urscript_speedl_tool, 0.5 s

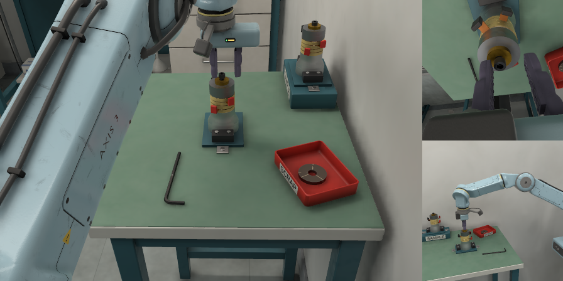R -2 362 714, 0 100 -1, 100 0 -3, 32. Camera 504, -2 60 80, 100 4 0

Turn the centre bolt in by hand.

speedl(in_tool([-0.001, 0.004, 0.003, 0.00, 0.00, 0.00]), a=5)
rq_move(251)
